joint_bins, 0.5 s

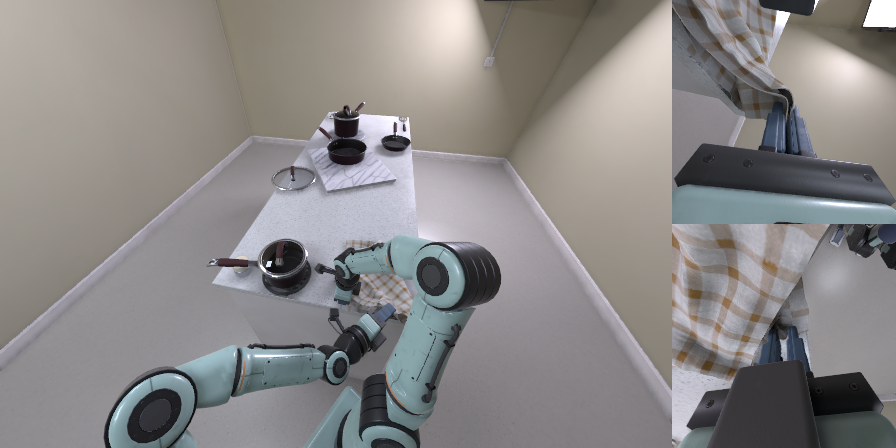R joints -29 -5 -55 133 -32 35 148, 239 -353 917, 9 -2 -100, -47 88 -6, 12. L joints -29 59 44 123 -8 -32 -142, 89 -372 1012, -10 -96 -26, -12 -24 96, 7. Torso joints 333. Camera 10 -61 1623, 48 -54 -69, -75 -67 0

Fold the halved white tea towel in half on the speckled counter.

129 122 137 134 117 131 144 80 128 128 128 128 128 128 128 15 128
